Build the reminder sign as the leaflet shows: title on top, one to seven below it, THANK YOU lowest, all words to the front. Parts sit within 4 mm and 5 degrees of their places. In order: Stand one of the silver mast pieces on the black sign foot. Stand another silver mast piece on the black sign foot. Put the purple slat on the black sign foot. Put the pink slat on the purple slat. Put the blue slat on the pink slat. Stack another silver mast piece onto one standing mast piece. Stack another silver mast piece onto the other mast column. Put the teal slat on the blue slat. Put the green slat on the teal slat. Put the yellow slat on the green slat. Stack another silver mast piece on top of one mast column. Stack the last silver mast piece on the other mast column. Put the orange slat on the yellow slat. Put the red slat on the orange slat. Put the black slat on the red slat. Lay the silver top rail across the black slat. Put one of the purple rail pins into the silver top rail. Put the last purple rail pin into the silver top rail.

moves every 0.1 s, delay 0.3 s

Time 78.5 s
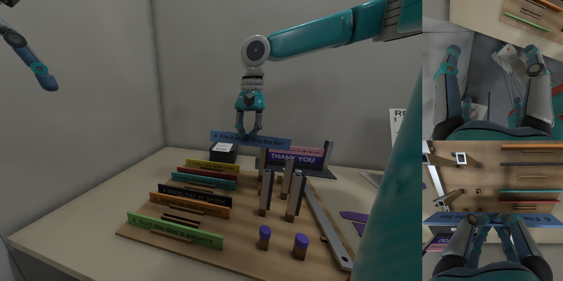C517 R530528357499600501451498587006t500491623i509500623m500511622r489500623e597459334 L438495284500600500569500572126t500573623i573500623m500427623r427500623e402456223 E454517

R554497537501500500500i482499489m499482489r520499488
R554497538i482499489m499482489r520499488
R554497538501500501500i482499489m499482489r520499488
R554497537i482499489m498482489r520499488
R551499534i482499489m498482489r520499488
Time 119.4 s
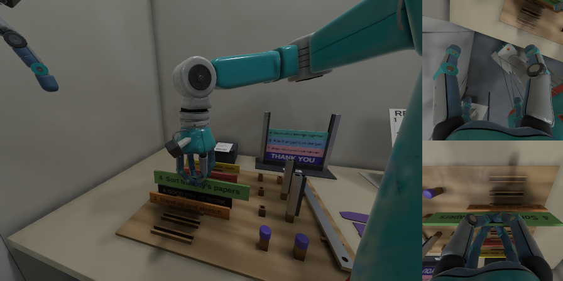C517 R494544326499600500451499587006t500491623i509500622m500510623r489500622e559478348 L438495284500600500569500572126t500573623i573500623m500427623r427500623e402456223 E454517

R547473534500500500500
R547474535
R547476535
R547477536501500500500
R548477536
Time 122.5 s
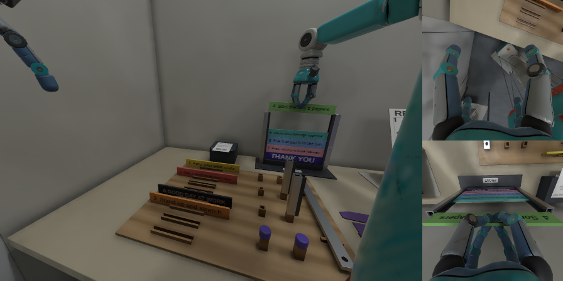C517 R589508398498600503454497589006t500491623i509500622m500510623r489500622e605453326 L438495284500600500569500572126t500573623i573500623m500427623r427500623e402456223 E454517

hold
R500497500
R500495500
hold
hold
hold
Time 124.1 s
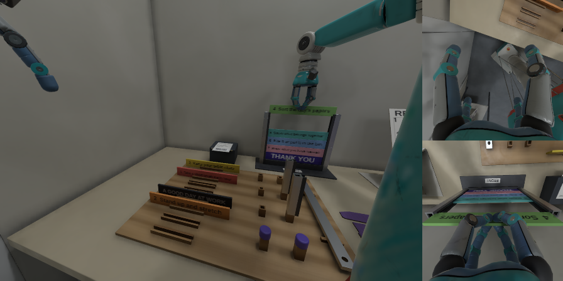C517 R589510398501600502455499589006t500491623i509500622m500510623r489500622e604453326 L438495284500600500569500572126t500573623i573500623m500427623r427500623e402456223 E454517

R500506499500500499500
R499515500
R499521500
R500523499
R501522499
R501518499500500500500
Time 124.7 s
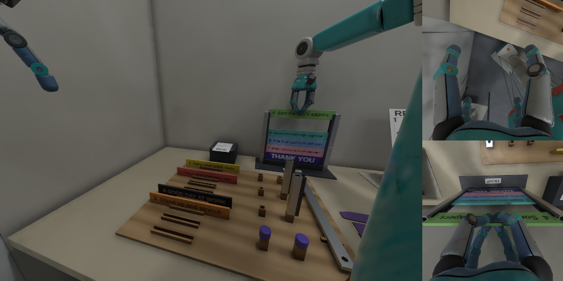C517 R588515398502600502455499589006t500491623i509500622m500510623r489500622e604454327 L438495284500600500569500572126t500573623i573500623m500427623r427500623e402456223 E454517

R500512499
R500508499
hold
hold
hold
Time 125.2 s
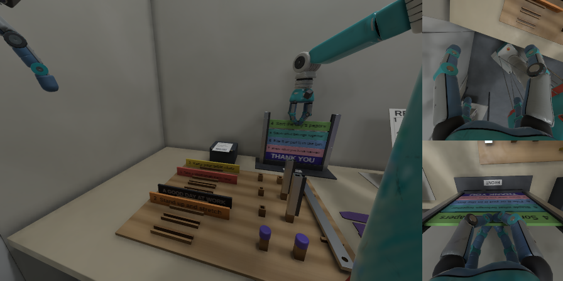C517 R588525398502600502454500589006t500491623i509500622m500510623r489500622e603456328 L438495284500600500569500572126t500573623i573500623m500427623r427500623e402456223 E454517

Rt500507497i490500495m500490495r509500496
R501497500t500501500i499500500m500499500r501500500
Rt500499500i502500500m500501500r499500500
R500495499t500497499i503500499m500502499r498500499
R500487499t500496499i503500499m500503499r497500499
R499478500t500491500i508500500m500508500r492500500
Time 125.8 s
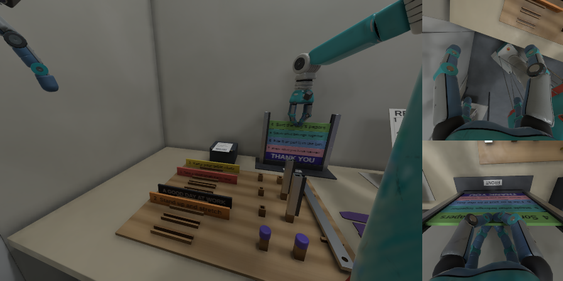C517 R589526398502600502454500589008t500490624i510500623m500512624r488500623e603457328 L438495284500600500569500572126t500573623i573500623m500427623r427500623e402456223 E454517

R493469499t500484499i516500500m500515499r483500500
R483464498t500488500i513500501m500512500r488500501
R465467496t500493500i508500501m500508500r494500501
R448474495499499500500m500503501
R439485495
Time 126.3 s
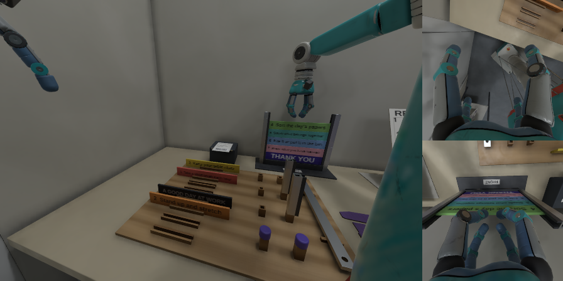C517 R586515398502600502454500589030t500478623i521500622m500521623r478500622e604455327 L438495284500600500569500572126t500573623i573500623m500427623r427500623e402456223 E454517

R436496495500499500500
R438509494
R442520494
R447531494e474514517
R450540495500499501500
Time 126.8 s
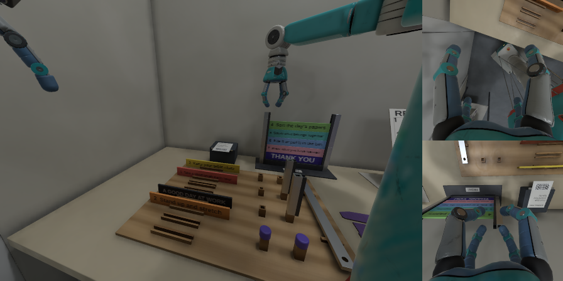C517 R556507395502600501453500588039t500474623i526500623m500526623r475500623e597458334 L438495284500600500569500572126t500573623i573500623m500427623r427500623e402456223 E454517

R452543495
R453545495
R453544495499500501500
R453544495
R454543495500499501500
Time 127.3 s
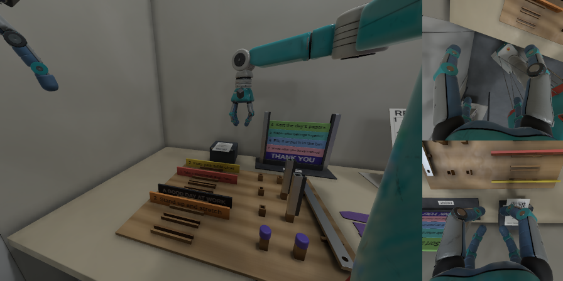C517 R528527393502600501453500588039t500474623i526500623m500526623r475500623e582467343 L438495284500600500570500572126t500573623i573500623m500427623r427500623e402456223 E454517

R457542495
R468536496
R481529497
R493519499
R499511499
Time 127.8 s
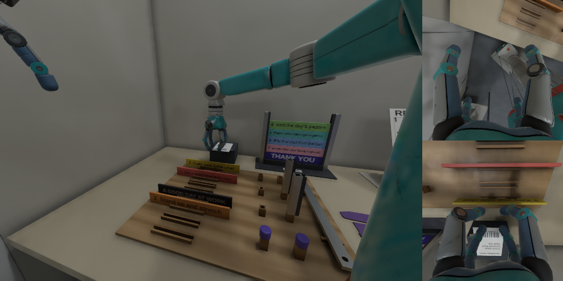C517 R503551391501600499452501588039t500474623i526500623m500526623r475500623e561482348 L438495284500600500569500572126t500573623i573500623m500427623r427500623e402456222 E454517

R501504500
hold
hold
hold
R503505500t500505500i494500500m500494500r505500500
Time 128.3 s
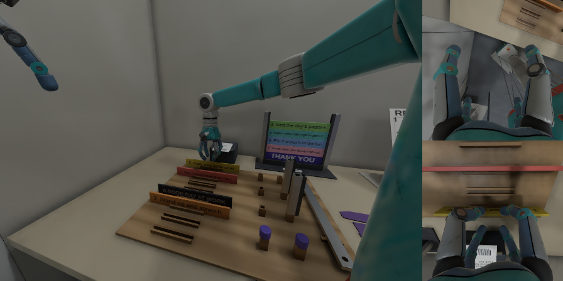C517 R500559391500600500452500588039t500474623i526500623m500526623r475500623e555488347 L437495284500600500569500572126t500573623i573500623m500427623r427500623e402456223 E454517

R504512500
R503514500t500505500i494500500m500494500r506500500
R501511500t500505500i494500500m500494500r506500500
R500508499t500505500i494500500m500494500r506500500
R501505499t500505500i494500500m500494500r506500500
R501502499t500505500i494500500m500494500r506500500
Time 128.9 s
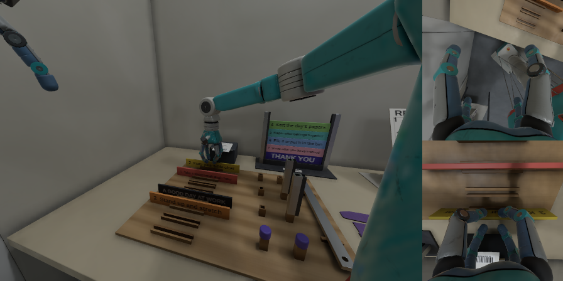C517 R501564391500600500452500588029t500478623i521500624m500521624r479500623e555491347 L438495284500600500569500572126t500573623i573500623m500427623r427500623e402456222 E454517

Rt500505500i494500500m500494500r506500500
Rt500505500i494500499m500494499r506500499
Rt500505500i493500499m500493499r506500499
Rt500502500i497500499m500498499r502500499
Rt500505497i490500495m500491495r509500495
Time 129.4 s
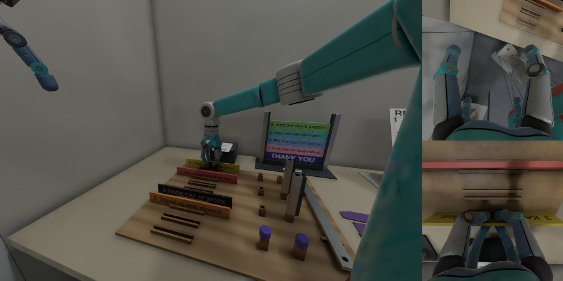C517 R501567391501600500452500587014t500486623i514500624m500514624r487500624e554492347 L438495284500600500569500572126t500573623i573500623m500427623r427500623e402456223 E454517

Rt500510493i483500489m500484490r516500490
Rt500513491i479500486m500479487r521500487
Rt500512493i480500487m500481488
hold
Rr518500489
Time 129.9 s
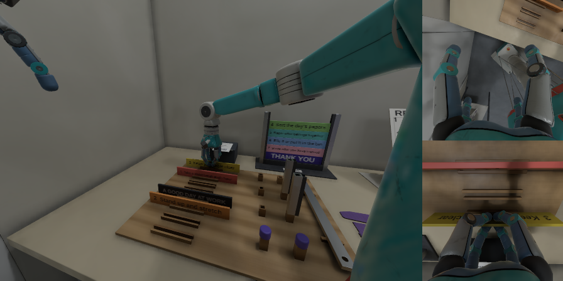C517 R501567391501600500452500587007t500489622i510500623m500510623r490500623e554492347 L438495284500600500569500572126t500573623i573500623m500427623r427500623e402456223 E454517

hold
R501497500
R501490500
R501482500e503488502
R501477500
R503475499
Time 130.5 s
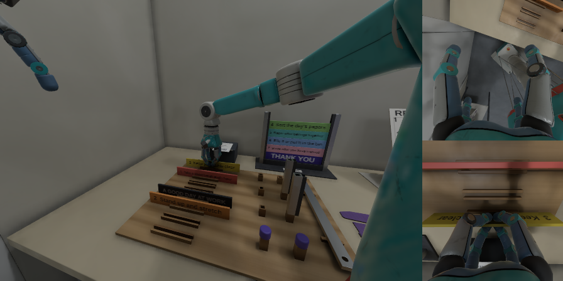C517 R501566391501600500451500587006t500490622i510500623m500509623r490500622e555492347 L438495284500600500569500572126t500573623i573500623m500427623r427500623e402456223 E454517

R510468500
R520461501500500501500
R532456502
R541453503
R545453504500500501500
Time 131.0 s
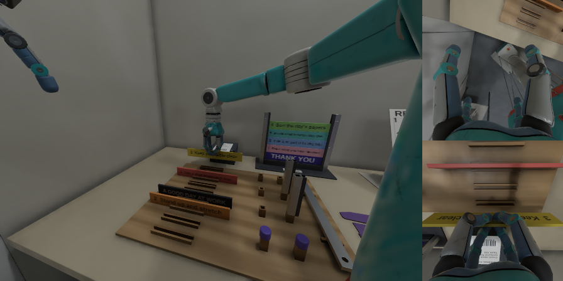C517 R504553391500600500452500588006t500490622i510500623m500509623r490500622e559485348 L437495284500600500569500572126t500573623i573500623m500427623r427500623e402456222 E454517

R546453504
R546453503
R546453503500500500500
R546454503501501501500
R548456503
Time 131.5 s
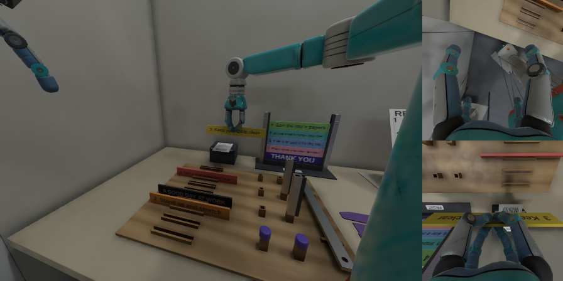C517 R526528393499600501452499588006t500490622i510500623m500509623r491500622e578472344 L438495284500600500569500572126t500573623i573500623m500427623r427500623e402456223 E454517

R553463504
R557472505500500501500
R561480505
R562484505
R561486505500500500500
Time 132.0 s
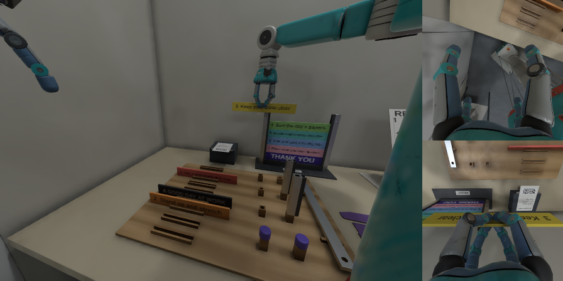C517 R553507395497600502452497588006t500490622i510500623m500509623r491500622e594459336 L438495284500600500569500572126t500573623i573500623m500427623r427500623e402456223 E454517

R557489505501500501500
R542499503
R525510501
R511513501
R503510500500501500500
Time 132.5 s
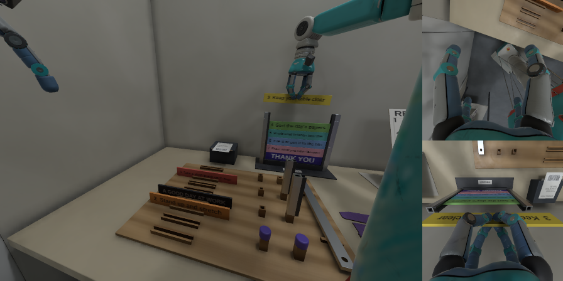C517 R585500398496600503453495588006t500490622i510500623m500509623r491500622e603453327 L438495284500600500569500572126t500573623i573500623m500427623r427500623e402456223 E454517

R500505499
hold
hold
R501503500
R501507499
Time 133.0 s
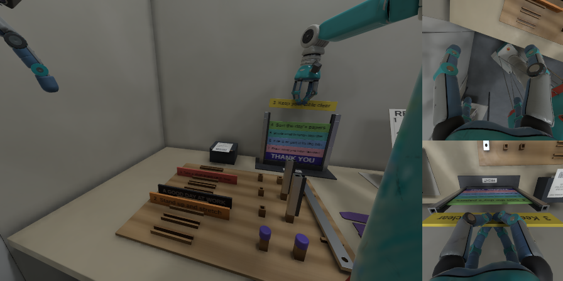C517 R589505398496600503453496588006t500490622i510500623m500509623r491500622e605453326 L437495284500600500569500572126t500573623i573500623m500427623r427500623e402456223 E454517

R501508498
R501507498
R501507499
R501506499
R501505499500500499500
R501505499
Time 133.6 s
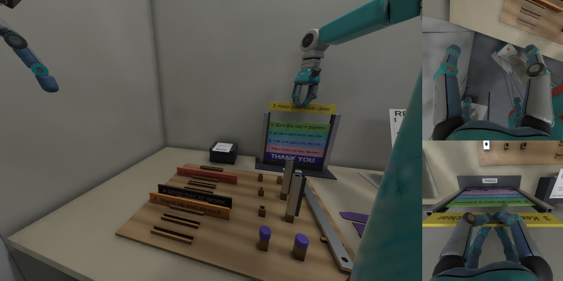C517 R589509398496600503453496588006t500490622i510500623m500509623r491500622e605453325 L437495284500600500569500572126t500573623i573500623m500427623r427500623e402456223 E454517

R501505499499500498500
R501504500
R500502500500500499500
hold
hold
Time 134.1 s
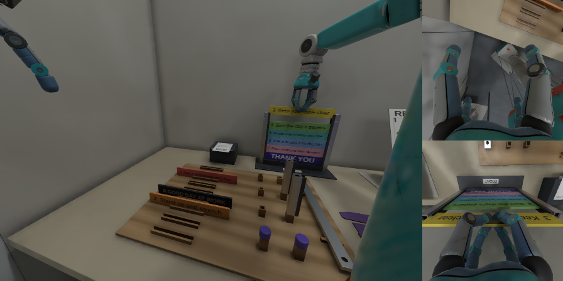C517 R589512398498600502453497588006t500490622i510500623m500509623r491500622e605453326 L438495284500600500569500572126t500573623i573500623m500427623r427500623e402456223 E454517

hold
R500507500500500499500
R500515500
R499516499
R500511499
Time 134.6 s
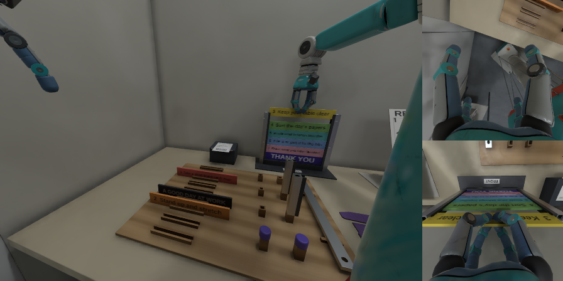C517 R589513398499600502453497588006t500490622i510500623m500509623r491500622e605454326 L438495284500600500569500572126t500573623i573500623m500427623r427500623e402456223 E454517

R500505499
hold
hold
hold
hold
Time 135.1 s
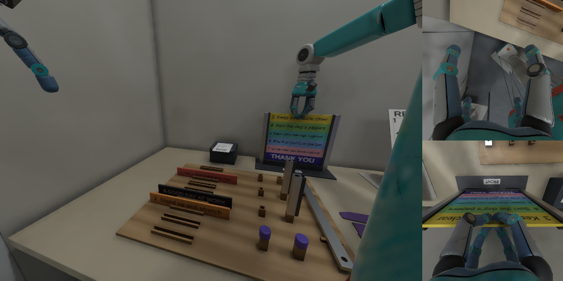C517 R589519398500600503453497588006t500490622i510500623m500509622r491500622e604455327 L437495284500600501569500572126t500573623i573500623m500427623r427500623e402456223 E454517

hold
hold
R501505500
R501505500499500500500
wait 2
R501505499e502505501
Re503508500
hold
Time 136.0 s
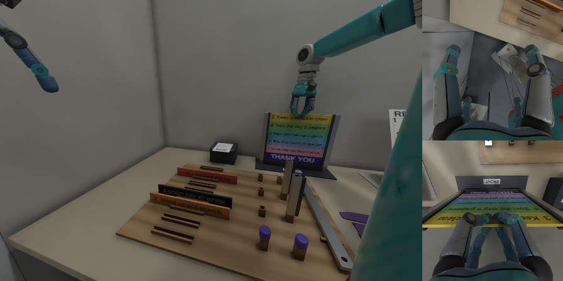C517 R589519398500600502453498588006t500490622i510500623m500509622r491500622e604455327 L437495284500600501569500572126t500573623i573500623m500427623r427500623e402456223 E454517

hold
Ri480500487m501483489r517500490
Re502507501
R502505500
Re503509501
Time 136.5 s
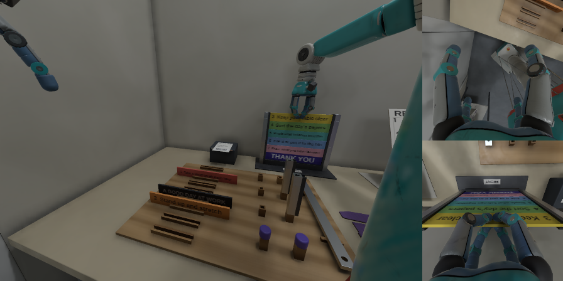C517 R589518398500600503453498588006t500490622i510500623m500509622r491500622e605456327 L438495284500600501569500572126t500573623i573500623m500427623r427500623e402456223 E454517

Re504513501
Re505515501
R502504499t500508496i485500492m501487494r512500494e505514500
R502501499t500502499i496500498m500496498r504500498e503509501
R502499499t500499500i501500500m500501500r499500500
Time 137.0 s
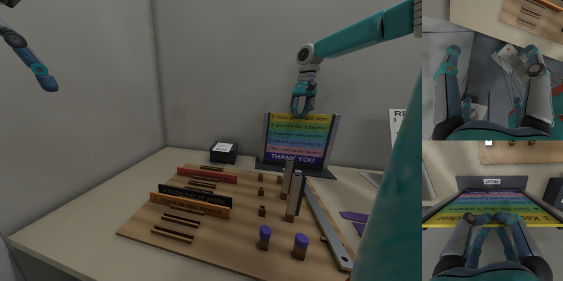C517 R589518398500600502453498588006t500490622i510500623m500509622r491500622e606459327 L437495284500600500569500572126t500573623i573500623m500427623r427500623e402456223 E454517

R502498499t500498500i502500500m500502500r498500500
R502496499t500497500i503500500m500503500r497500500
R501488500t500496500i505500500m500505500r495500500
R500478499t500485500i515500499m500515500r485500500
R499471496500501500500t500483500i517500499m500517500r482500500e499489497
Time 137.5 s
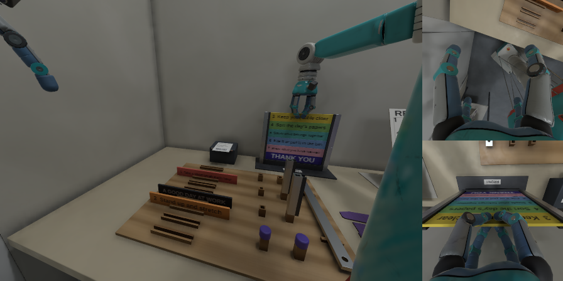C517 R589518398500600502453498588011t500488623i512500623m500512623r488500623e607462327 L438495284500600500569500572126t500573623i573500623m500427623r427500623e402456223 E454517

R496472490500503500500t500487500i513500500m500514500r486500500e505497495
R492484483500505500500e513515495
R490496478500506500500e518528493
R489499477500507500500e516526492
R489500476500507500500e513516491
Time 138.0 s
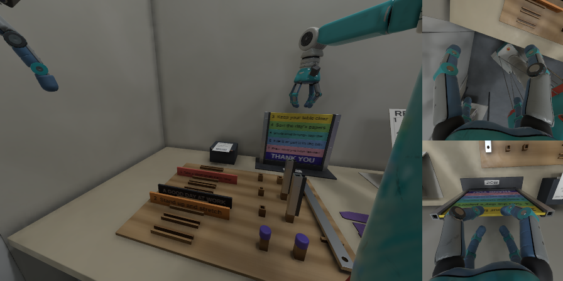C517 R587507395500600502455498589044t500471623i528500623m500528623r472500623e607459325 L437495284500600500569500572126t500573623i573500623m500427623r427500623e402456223 E454517

R484505467500509500500
R478513456499513500500e518522484
R474518449499516500500e517518483
R472519446499516500500e514513484
R471520446499516500500e512511485
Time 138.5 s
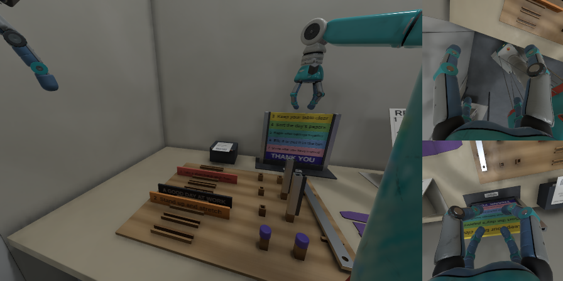C517 R580509380500600502469498595046t500470623i529500623m500530623r470500623e616471320 L438495284500600500570500572126t500573623i573500623m500427623r427500623e402456223 E454517

R471520446499516500500
R471520447499517500500
R469520448499517501500
R470520448499516501500
R473519448499516500500
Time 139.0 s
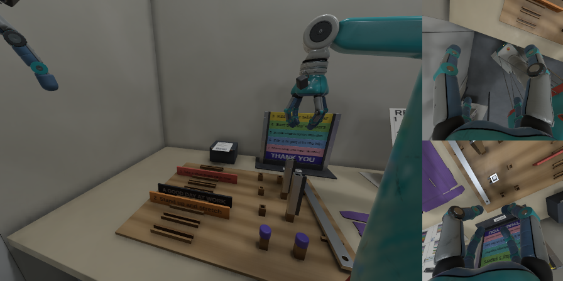C517 R564520352501600501499499600046t500470623i529500623m500530623r470500623e624478312 L438495284500600500570500572126t500573623i573500623m500427623r427500623e402456223 E454517

R480519458499513500500
R489520473500508501500e496481504
R495518486499504501500e497479503
R499513494e498492502
R500507499e498502501
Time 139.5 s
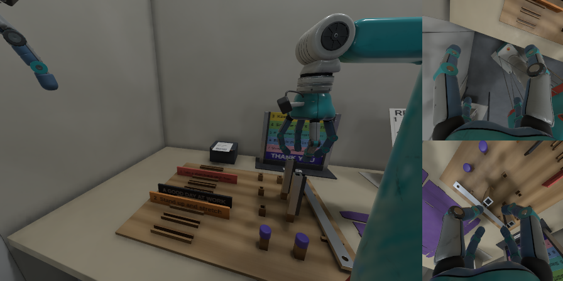C517 R551531327501600501525499597046t500470623i529500623m500530623r470500623e622478314 L437495284500600500569500572126t500573623i573500623m500427623r427500623e402456223 E454517

hold
R500499500
hold
hold
R500500500i499500500
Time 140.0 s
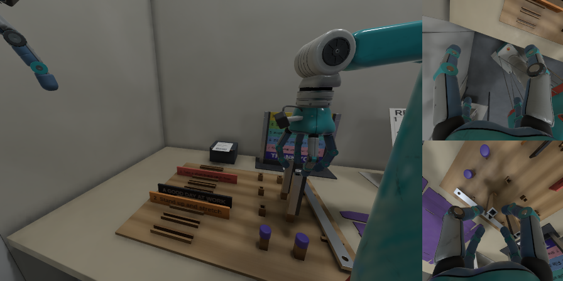C517 R550536324500600500527500596046t500470623i529500623m500530623r470500623e621473314 L438495284500600500570500572126t500573623i573500623m500427623r427500623e402456223 E454517

R499506498t500504500i495500500m500496500r504500500e497492503
R499513497500499500500e495486505
R499515497i495500500m500496500r504500500e494487506
R500513499t500504500i495500500m500496500r504500500
R500510500t500504500i495500500m500496500r504500500
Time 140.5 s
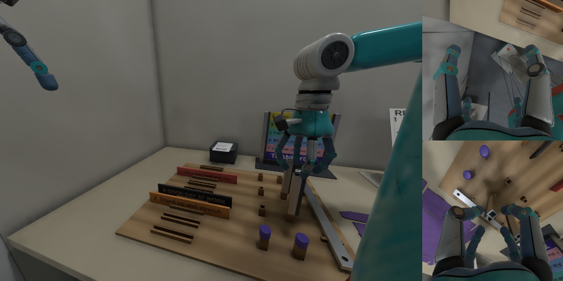C517 R550539324500600500527500596043t500472623i527500623m500529623r471500623e621472315 L438495284500600500569500572126t500573623i573500623m500427623r427500623e402456223 E454517

R500506500i495500500m500496500r504500500
Rt500504500i495500500m500496500r504500500
R501500499t500504500i495500500m500496500r504500500
Ri495500500m500496500r504500500
Rt500504500i495500500m500496500r504500500
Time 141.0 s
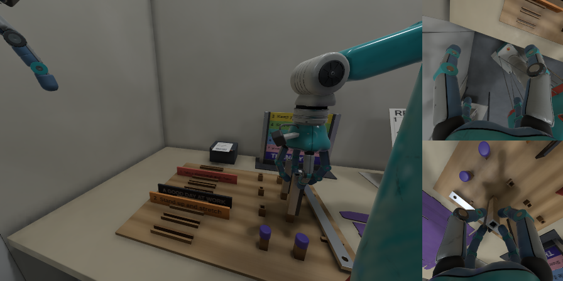C517 R549545324500600500526500596032t500477623i520500623m500523623r477500623e618467318 L438495284500600500569500572126t500573623i573500623m500427623r427500623e402456223 E454517

Rt500504500i495500500m500496500r504500500
Rm500496500r505500500
Rt500504500i500500499m500495500r499500500
Rt500504500i500500499m500495500r499500499
Rm500495500r499500499
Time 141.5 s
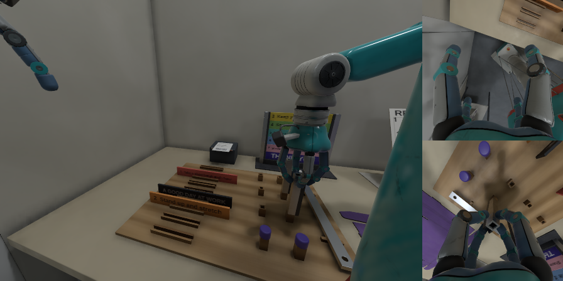C517 R549545324500600500526500596021t500483623i515500624m500518623r481500623e618467318 L438495284500600500569500572126t500573623i573500623m500427623r427500623e402456223 E454517

Rt500504500m500495500
Rt500502499i496500498m500497498r504500499
Rt500507496i488500494m500489494r512500495
R500498500t500511493i481500490m500483489r518500491
R500491500t500513492i481500489m500481488r519500490
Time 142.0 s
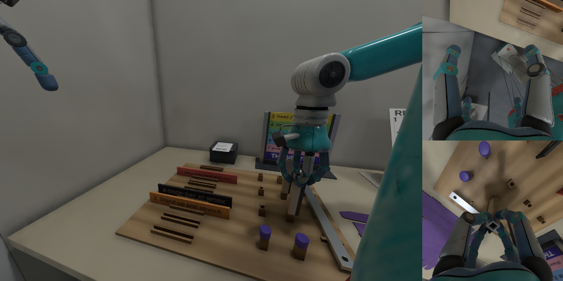C517 R549545324500600500526500596013t500487623i516500623m500513624r480500623e618468318 L438495284500600500569500572126t500573623i573500623m500427623r427500623e402456223 E454517

R500484500t500512493i482500490r518500491
R501482499m500482489e505499495
R501482499e500491497
R500486499e500489498
R500491500e499493499
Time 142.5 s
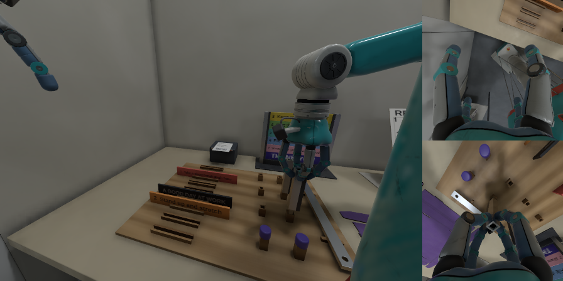C517 R549541324500600500527500596010t500488622i513500622m500512622r483500622e619469317 L438495284500600500569500572126t500573623i573500623m500427623r427500623e402456223 E454517

R501495500
hold
hold
hold
R500498500
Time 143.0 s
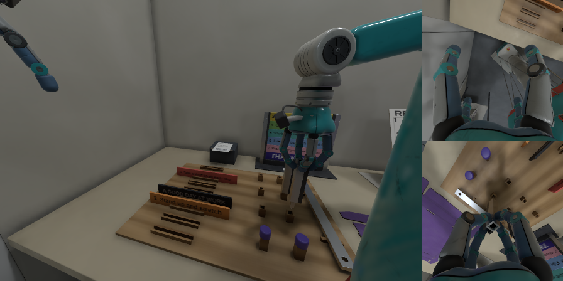C517 R549536324500600500526500596010t500488622i513500622m500512622r483500622e620466315 L438495284500600500569500572126t500573623i573500623m500427623r427500623e402456223 E454517

R500495500501500500500e500496500 L501495499e500496500
R500489500e500491500 L501489499e500490499
R500482499e501488500 L500482499e501483499
R501476499e503490499 L500476499e501479499
R501473499e503489499 L500473500e502476499
